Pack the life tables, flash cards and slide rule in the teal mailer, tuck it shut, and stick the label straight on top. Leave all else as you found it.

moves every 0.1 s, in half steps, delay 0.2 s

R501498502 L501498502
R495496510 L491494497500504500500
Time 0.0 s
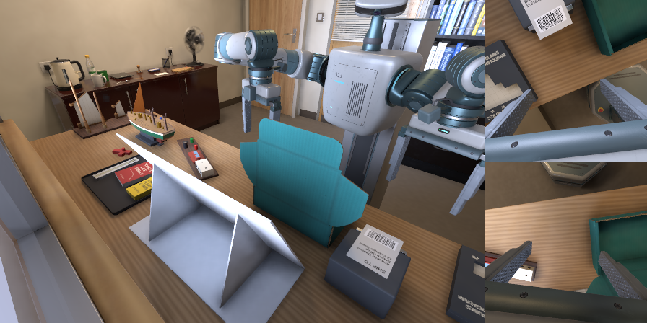C531 R511584423500600500551500414128e485527504 L598588359500600500449500586128e680536341

R483494520500502500500 L476490488500508500500
R460488541500504500500 L448482474500518500500
R437482563500506500500 L420474457498528501500
R416476583500506500500 L413472453498530501500
R405472595500508500500 L423476460498524501500e434448495
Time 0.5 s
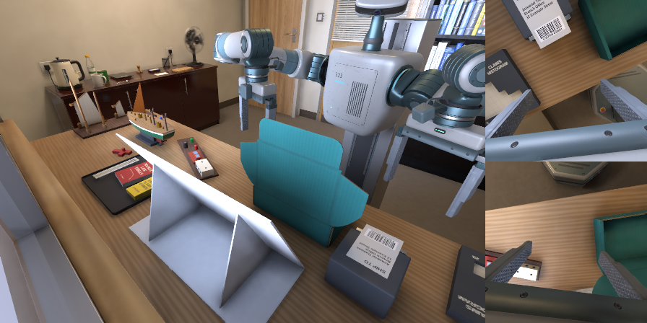C531 R507583427500600500549500413128e484527507 L593587356500600500455500589128e677533341

R401470601500508500500 L448484474498516501500e456464499
R399468603500508500500
R399470603500508500500
R397470604500510500500e494482600
R397470604501510502500e502470596
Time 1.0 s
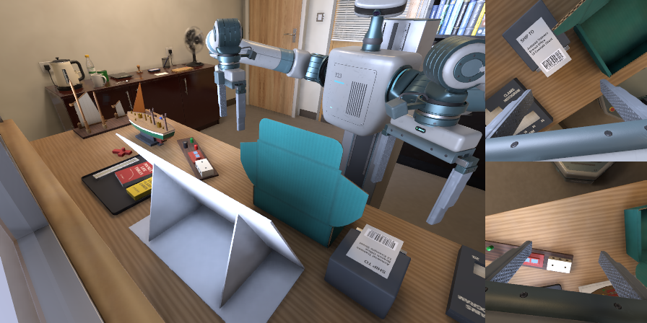C531 R486577446500600500545500411128e479527527 L581583349501600500468500595128e665524340

R397470604501510502500e505472586
R397470602501508502500e505488580 L501498502
R395470602500508500500e507490571
R396472604500508500500e509484566
R397470604501510502500e511482559
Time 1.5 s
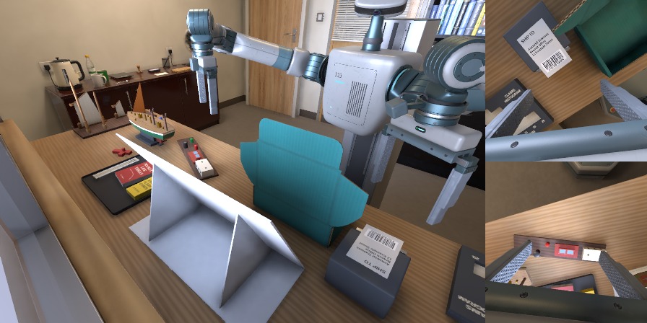C531 R464571467500600500539500408128e479523548 L581583349500600500468501595128e665523340

R401470601501510502500e511486549
R404472598501508502500
R418478583501506502500
R437482563
R463488538
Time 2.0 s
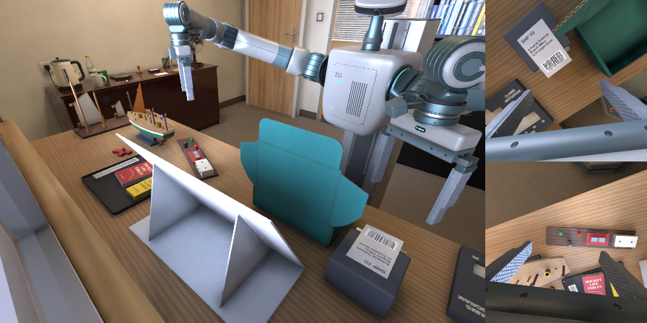C531 R443565488501600499533499406128e481521561 L580583349500600499468501595128e665523340

R483492520
hold
hold
hold
hold
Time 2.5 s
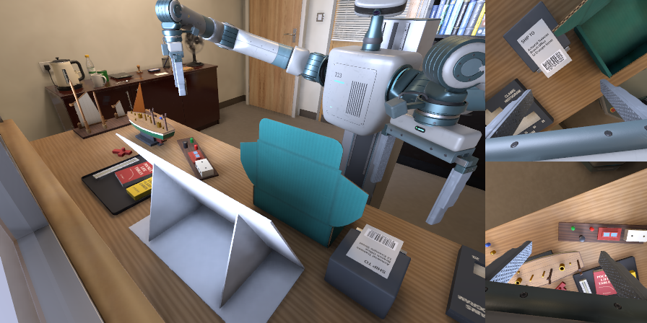C531 R436564495500600500532500405128e481521563 L580583349500600500468501595128e665523340

hold
L502496501
R503496503 L503496503
L503496503
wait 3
B502497504
B507488515
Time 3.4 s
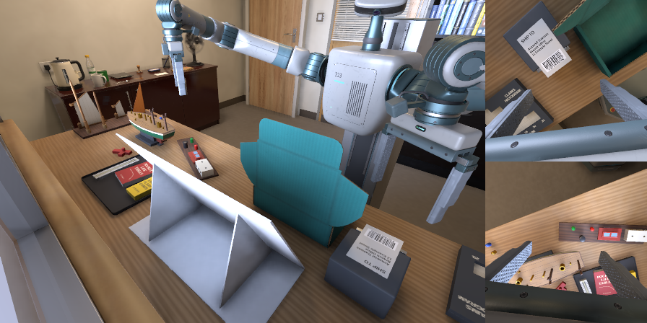C531 R437563495500600500532500405128e481521563 L581583349500600499468501595128e665523340

B515476531
L497498503500500500500 B522466545
L495496504 B528458555
B531452561
B533449566
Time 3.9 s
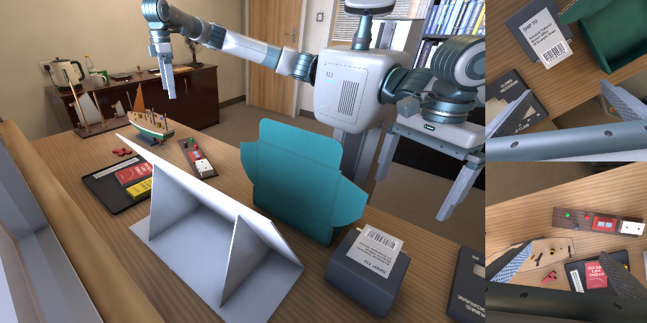C531 R426563480500600500542500409128e467521555 L585583351500600500458500591128e668523348

B533450566
B532454563
B528460555
R504498499 B522467544
B514477531
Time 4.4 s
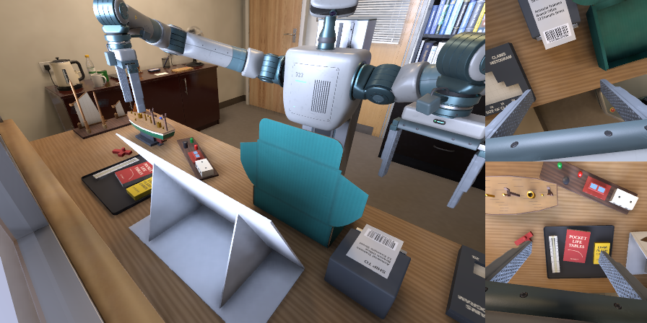C531 R407564445500600500563500422128e429521527 L592582358500600500437500578128e675523375

B507488516
hold
hold
hold
hold
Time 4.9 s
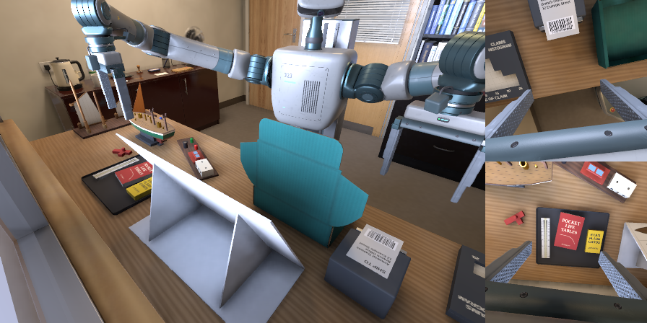C531 R403563432500600500568500427128e415520513 L595582360500600500432500573128e676523386

hold
hold
hold
hold
R501514502
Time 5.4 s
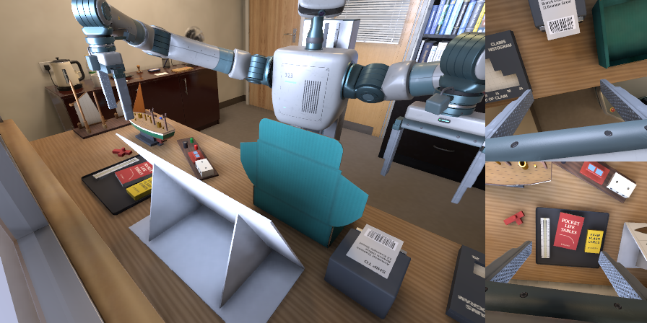C531 R404563432500600500568500427128e416521513 L595583360500600500432500573128e676523386

R501534502500502500496
R502568499500504500500
R504598499500504500486
R506624498500506500500
R505636496500506500491
R507636496499506498500e487562504
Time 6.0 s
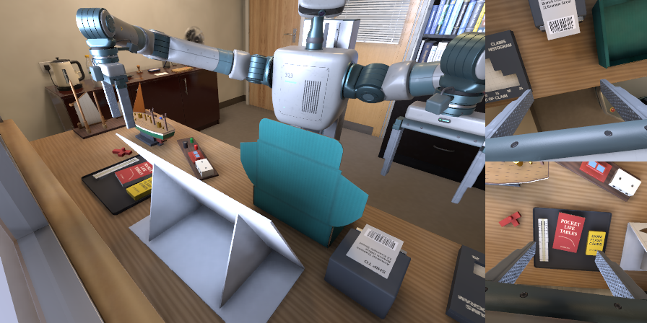C531 R404573432500600500567500426114e414525514 L595583360500600500432500573128e676523386

R507628496499506498500e490556501
R506602498500506500500
R504572499500504500500
R502538499
hold
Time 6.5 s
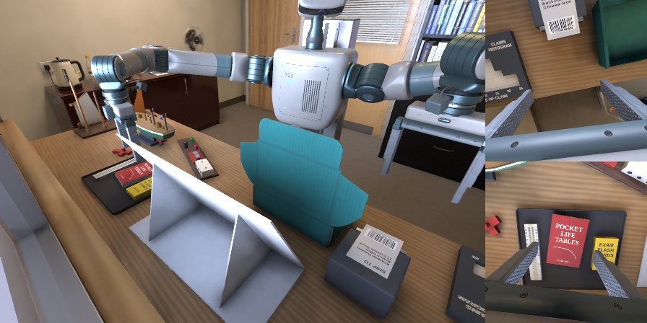C531 R405600431500600500564500423105e411537515 L595583360500600500432500573128e676523386

hold
hold
R501506502
R501516502
R501536502
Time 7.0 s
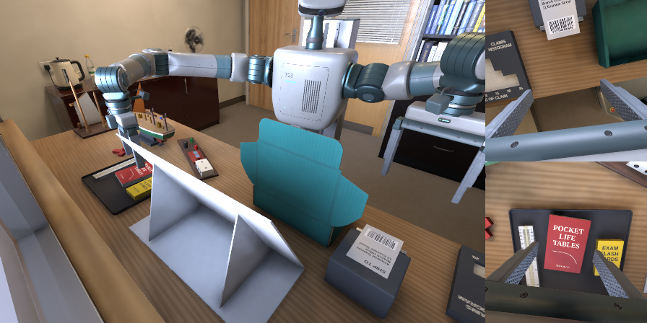C531 R405605430500600500563500422105e411540515 L595583360500600500432500573128e676523386

R498550501
R498560501
R499558502498500501494
R501542502
R501524502
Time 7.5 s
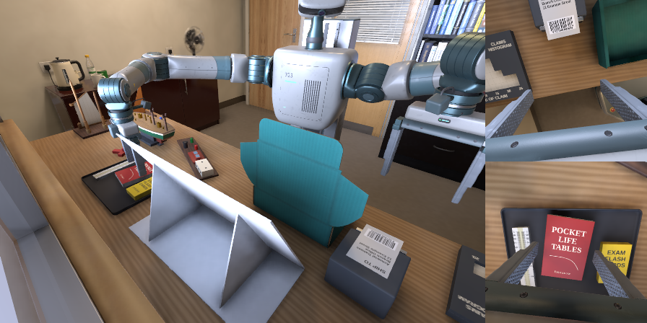C531 R405614430500600500563500422105e411544515 L595583360500600500432500573128e676523386

hold
hold
hold
R501498502500500500494
R501500502
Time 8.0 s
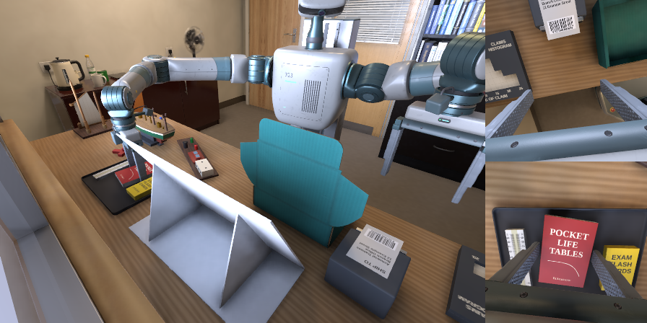C531 R405619430500600500563500422099e410546515 L595583360500600500432500573128e676523386

R501500502500500500493
hold
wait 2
R501484502500500500494
R502464501
R515438502
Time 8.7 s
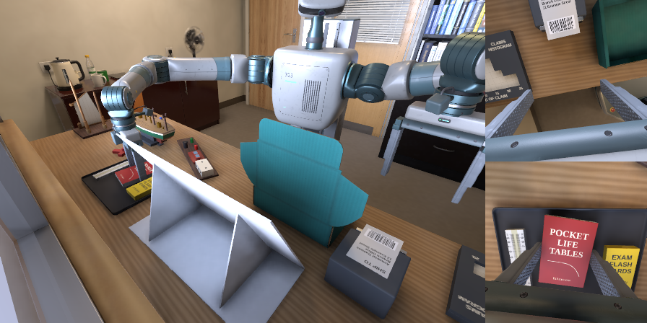C531 R405619430500600500563500422090e410546515 L595583360500600500432500573128e676523386

R534422500500502500500e505462494
R571422500500514500500e506458492
R606436499500526500500e507460489
R630452501500534500500
R640462502500538500500
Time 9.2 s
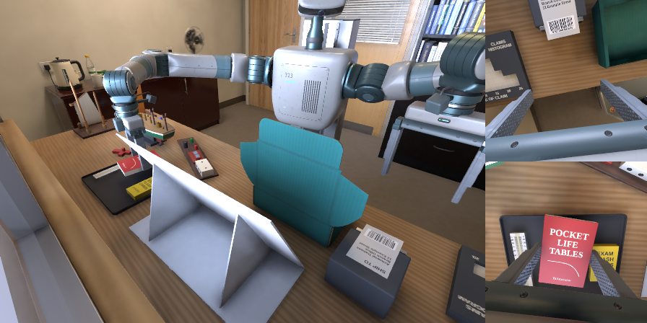C531 R412606430500600500560500420090e411541516 L595583360500600500432500573128e676523386

R644470501501538498500
R646472500501538498500
R648476498499536498500e519474446
R647478496499534498500e524468441
R648480493499534498500
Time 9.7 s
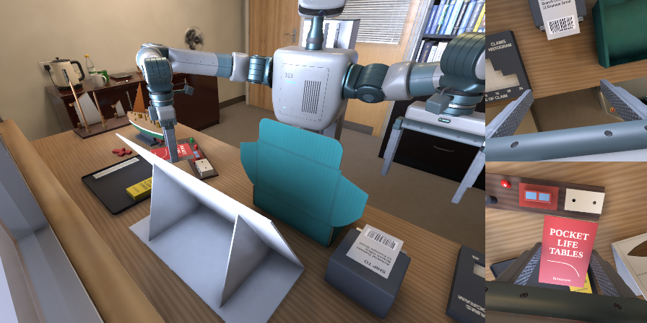C531 R441599430499600500536500407090e413535511 L595583360500600500432500573128e676523386

R648482491499534498500
R646482485499536498500
R645482482499536498500e552466407
R645484475499536498500e560466401
R644486472499536498500e570464398
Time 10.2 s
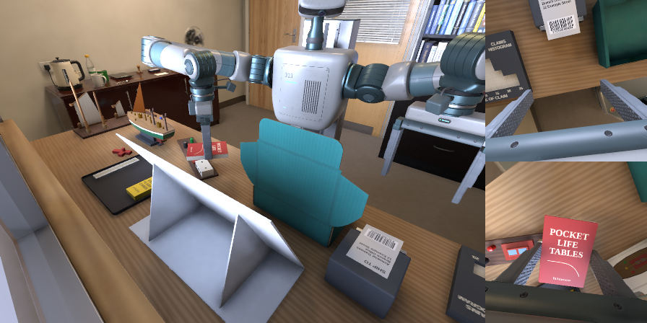C531 R472596427499600500511500401090e419528496 L595583360500600500432500573128e676523386

R642486464499536498500e579468395
R637488457499538498500e589470394
R634490447499538498500e594476397
R632492438499538498500e601480399
R625496429498540501500e609484403
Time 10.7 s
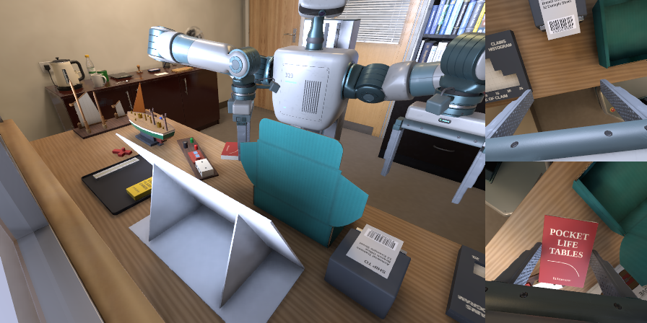C531 R502593419500600501485500401090e434520475 L595583359500600500432500573128e676523386

R621498424498540501500e612490408
R616502415498542501500e618498412
R610502407498544499500e618504421
R598508404498548499500e616512428
R585510406498548499500e611514438
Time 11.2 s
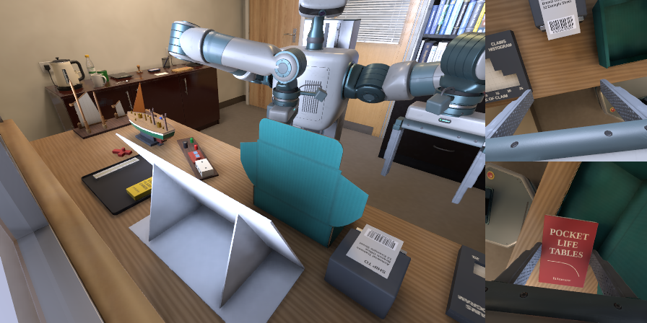C531 R528593403499600501456501410090e457516454 L595583359500600500432500573128e675523386

R561512423498540499500
R537512443498526501500
R516508468498514501500
hold
hold
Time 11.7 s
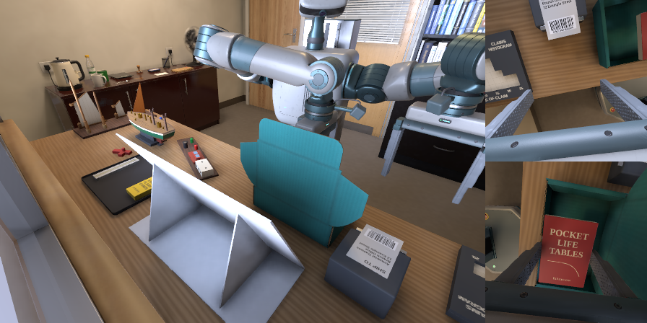C531 R543596386500600501433501426090e478519442 L595583359500600500432500573128e675523386

hold
hold
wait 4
R491512497
R484532490
R484556490
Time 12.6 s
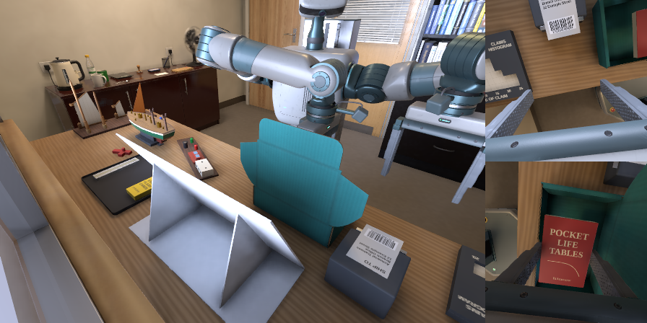C531 R543596385500600501432500427090e480519442 L595583359500600500432500573128e675523386

R492572494
R496584499
R499584502498500501500
R499568502
R499546502
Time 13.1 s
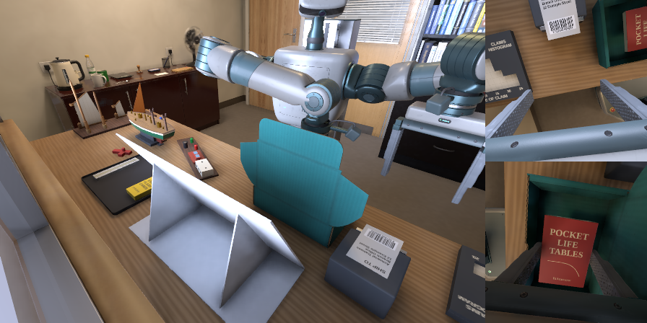C531 R541608383500600501432500427090e479526440 L595583359500600500432500573128e675523386

R499526502
R499516502500500500511
hold
R501500502
hold
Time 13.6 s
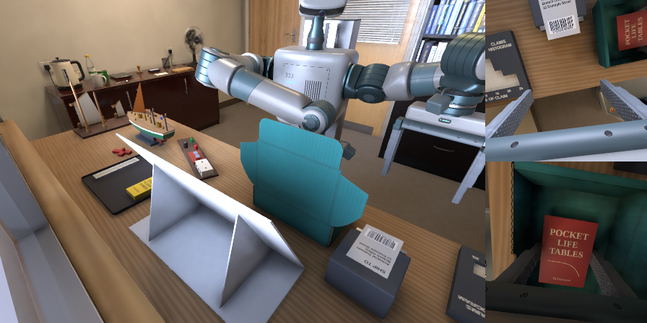C531 R540618383500600500432500427091e478532438 L595583360500600500432500573128e675523386

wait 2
R501486504
R502470506
R504442507
R505420509
R503400511
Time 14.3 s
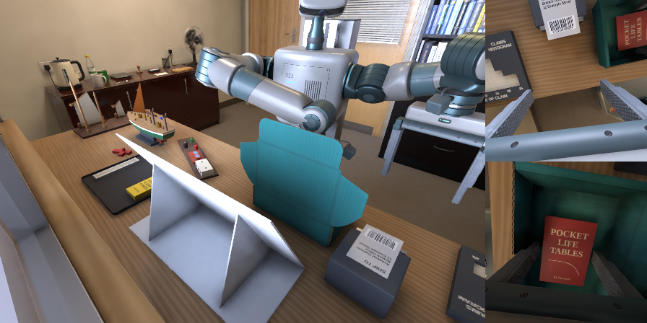C531 R541617383500600500432500427101e478532439 L595583359500600500432500573128e675523386

R498396521
R477416555
R454444589e428448551
R429470613
R415484620500500500503
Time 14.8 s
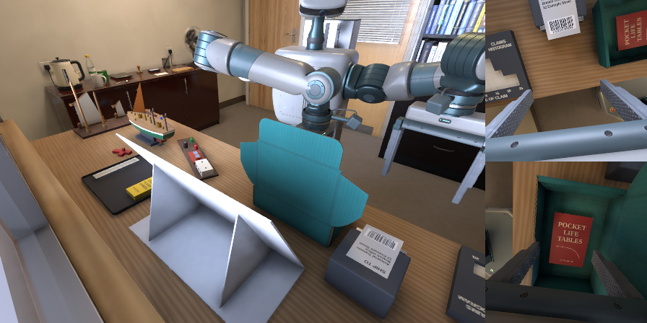C531 R540599387500600500432500427101e476521442 L595583359500600500432500573128e675523386

R401496615
R391502604
R378506589502502499500
R370508574e393510595
R363510558e403516594
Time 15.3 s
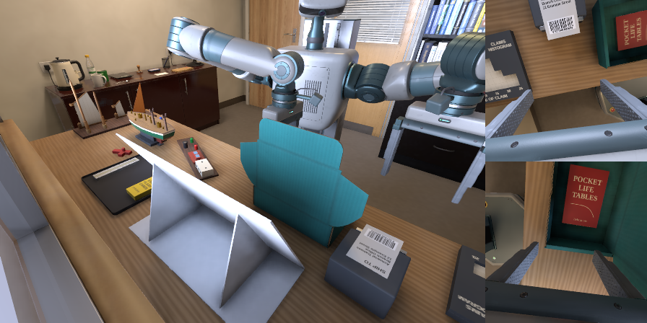C531 R523595409500600499432499427104e454514458 L595583360500600500432500573128e675523386

R358510541502500499503e409522594
R352510523e420528589
R351510511502500501504
R351510499
R351510490501502502505
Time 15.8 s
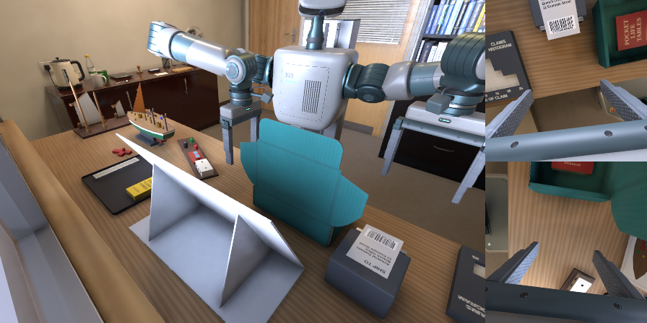C531 R494597420501600499431500427104e433517478 L595583360500600500432500573128e676523386

R353510483
R352512480
R353512475
R354512473e482524524
R354512473e488522514
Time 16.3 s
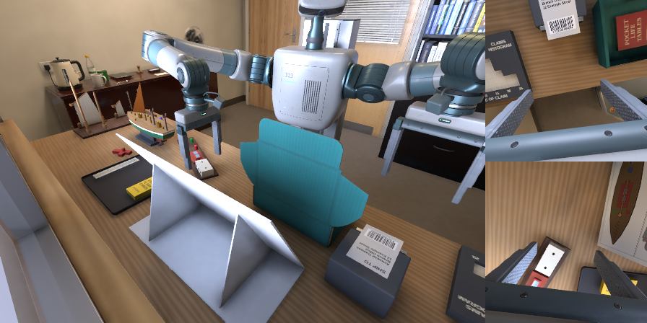C531 R463600418500600500431501428109e422524492 L595583360500600500432500573128e676523386

R354510473e493522504
R358512474e495526497
R368514477e499524490
R394514482
R426514489
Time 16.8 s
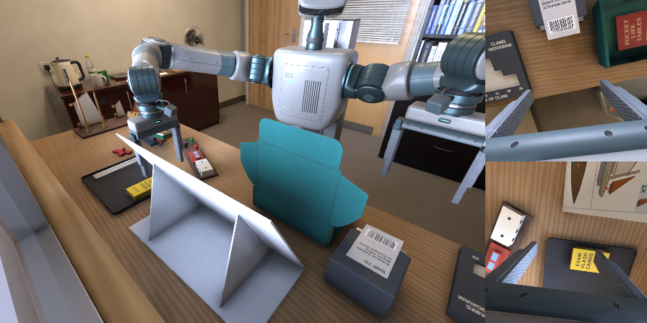C531 R433602412501600501431501428109e419530495 L595583360500600500432500573128e676523386

R460510493
R483504499
hold
hold
hold
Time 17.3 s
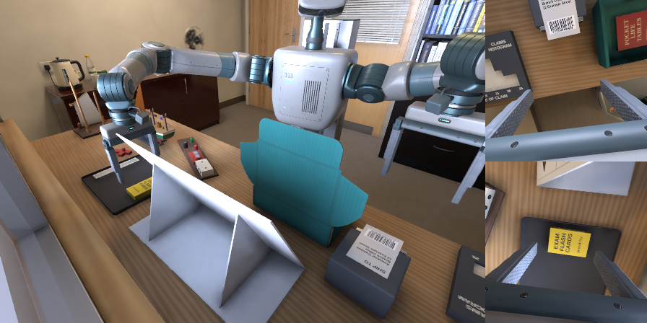C531 R417605409500600500431500428109e419533494 L595583360500600500432500573128e676523386

hold
hold
R502498499
hold
hold
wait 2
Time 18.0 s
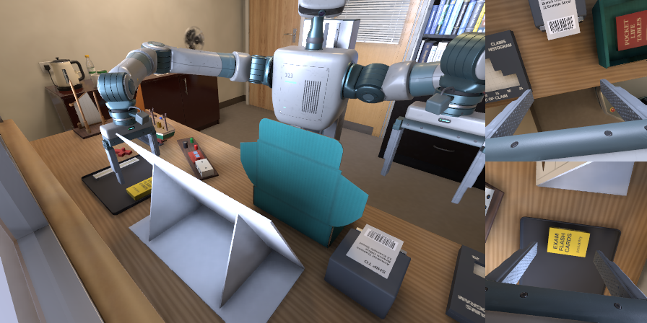C531 R417605409500600500431500428109e419533494 L595583360500600500432500573128e676523386

R499506502
R497516503
R495534504
R493550504
R495560504
R497560503500500500494
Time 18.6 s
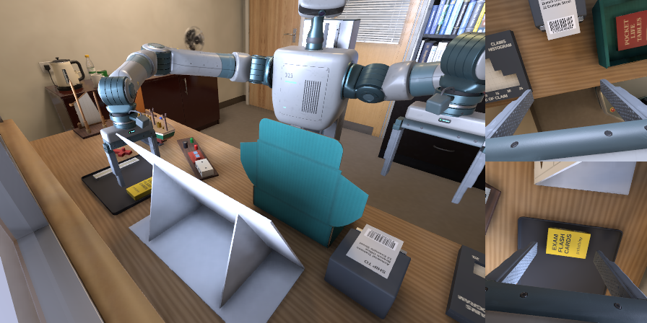C531 R417609409500600500431500428109e419534494 L595583360500600500432500573128e676523386

R499542502
R501526502
hold
hold
hold
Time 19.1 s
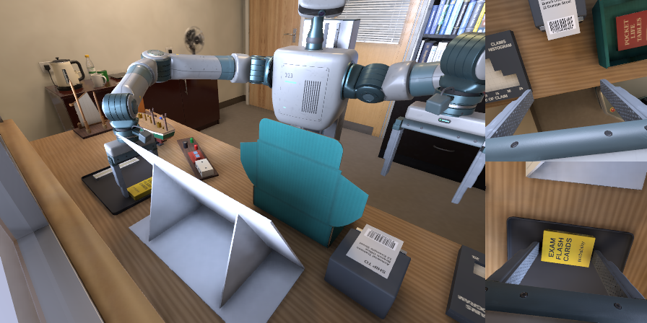C531 R416618409500600500431500428103e418539493 L595583360500600500432500573128e676523386

R499500502500500500492
hold
hold
hold
R501498502500500500491
hold
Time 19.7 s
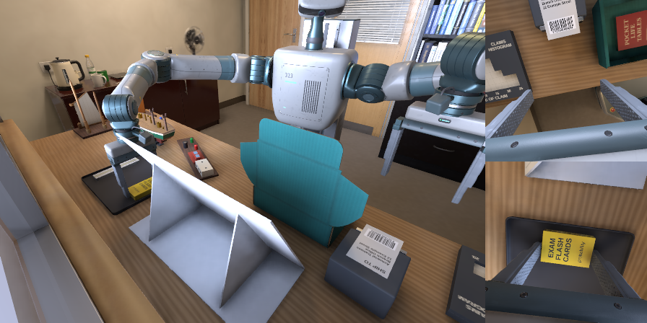C531 R416619409500600500431500428095e418540493 L595583360500600500432500573128e676523386

hold
hold
R501500502498500501495
hold
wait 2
R501480502
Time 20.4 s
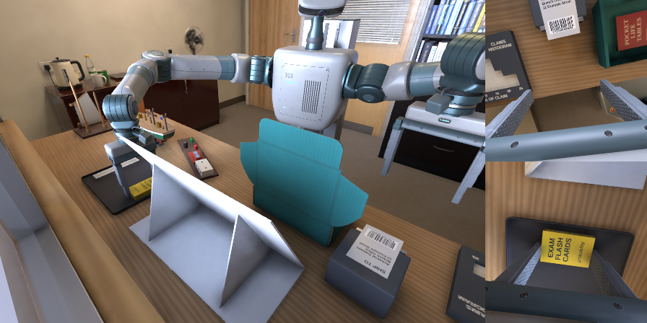C531 R416619409500600500431500428089e418540493 L595583360500600500432500573128e676523386

R503460503
R519432507
R542418515
R580424524
R614438533e505454509
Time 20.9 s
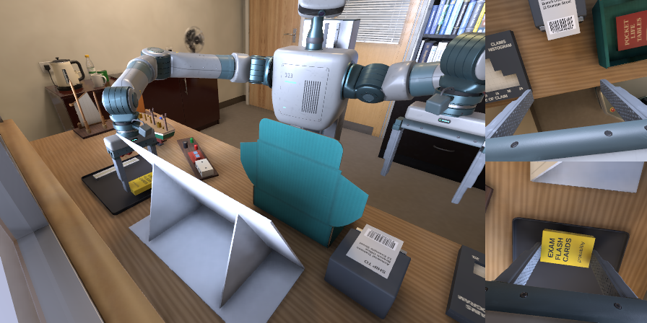C531 R418612409499600500431499428089e418537494 L595583359500600500432500573128e676523386

R637456538e506458507
R647464537501498498500e510460499
R651470538
R653474536
R653476531
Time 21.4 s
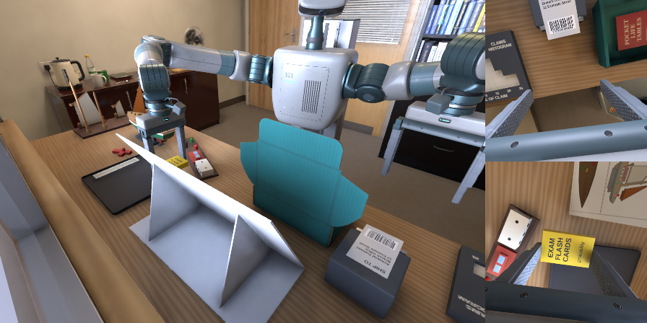C531 R443601415499600499431499427089e419528497 L595583360500600500432500573128e676523386

R656478526
R658480519
R657482514e552466428
R657482503e561466419
R657484493e575466409
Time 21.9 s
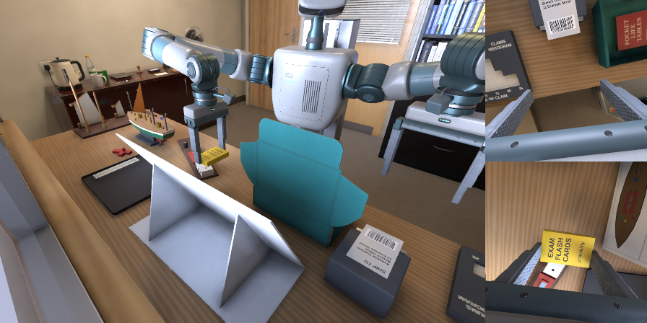C531 R475596420499600500431499427089e424521490 L595583360500600500432500573128e676523386

R654486479
R650488465
R644490451
R639492435
R630496419e617502402
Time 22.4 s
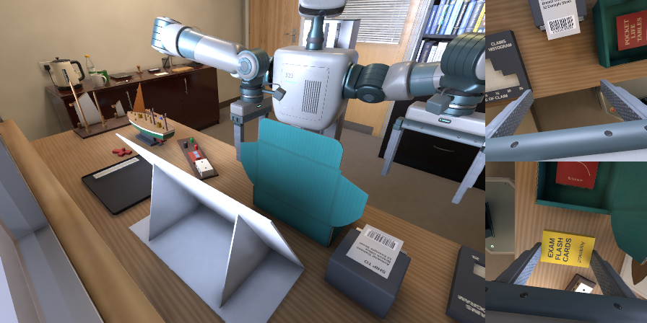C531 R507594416499600500431500427089e440514471 L595583359500600500432500573128e676523386

R622500407e622508407
R609506398
R594510397
R568512413
R541512435
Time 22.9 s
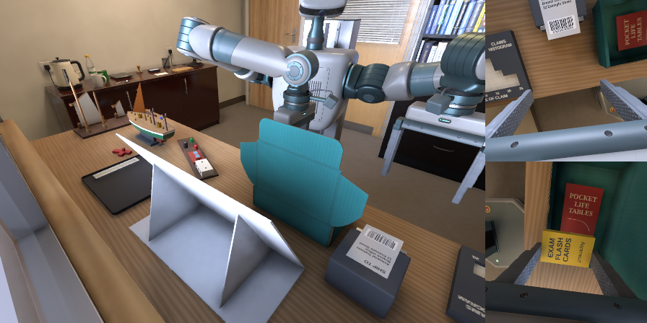C531 R534594398500600501431501427089e465514451 L595583359500600500432500573128e675523386

R518508463
R506504484
hold
hold
hold
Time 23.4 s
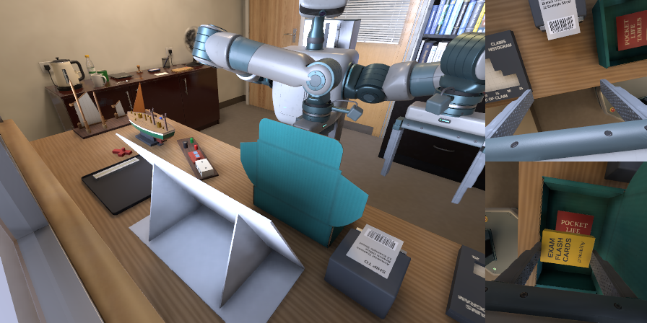C531 R541596387500600500431500427089e477518443 L595583360500600500432500573128e675523386

R492512494
R486528488
R484550488
R489564493
R494572500
R498570501
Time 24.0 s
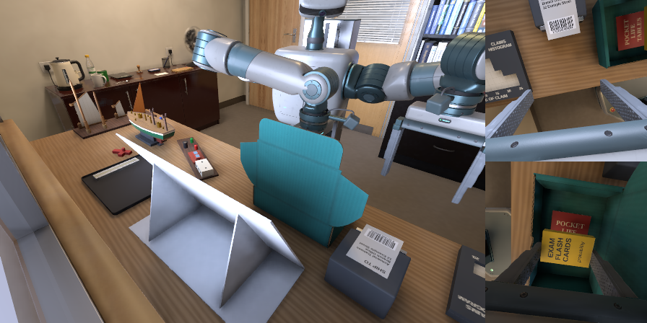C531 R539602385500600500431500427089e477521442 L595583359500600500432500573128e675523386

R499554502
R499536502
R501518502
R499510502500498500512
R499504502
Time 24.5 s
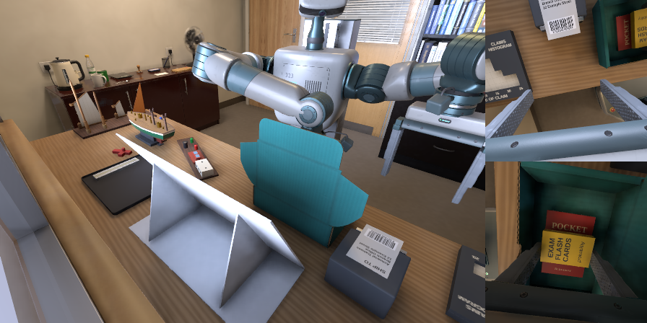C531 R539614385500600500431500427089e476529440 L595583359500600500432500573128e675523386

hold
hold
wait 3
R501484504
R504468505
R504438507
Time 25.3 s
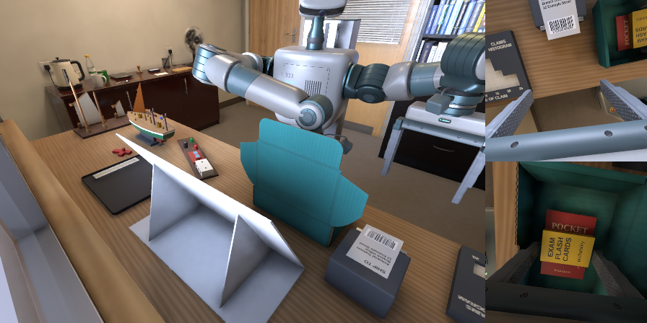C531 R539615385500600500432500427101e476530440 L595583359500600500432500573128e675523386

R506414513500504500500
R501406523500516500500
R489410539500530500500e485434527
R461428566500544500500
R433444591500552500493
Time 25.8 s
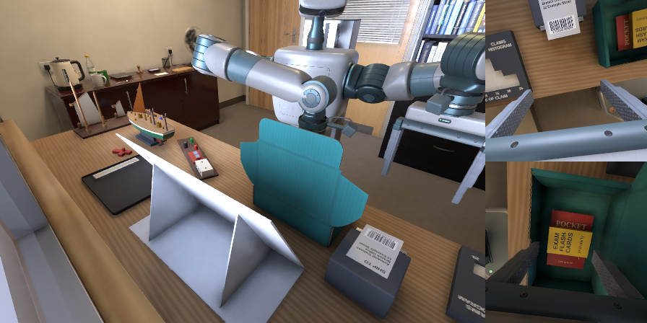C531 R540603386500600500430500429101e476523442 L595583359500600500432500573128e675523386

R406460603500552500500
R389472602500550500492
R373480592502546499500
R365488580502542499494e394482599
R357492568502538499500e399492601
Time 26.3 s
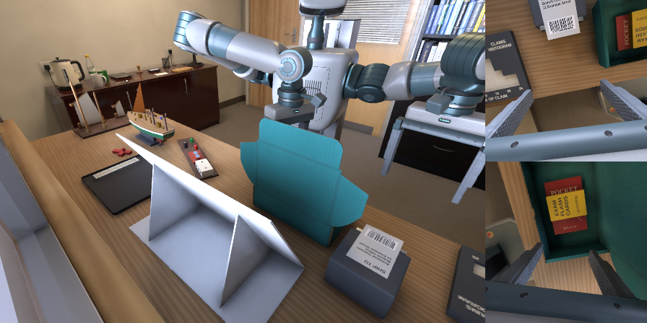C531 R526591403500600499410499456087e460510456 L595583360500600500432500573128e675523386

R352496557502536499495e405500601
R349500547502534501500
R348502542502532501495
R347506533501530502500
R345508528501530502495
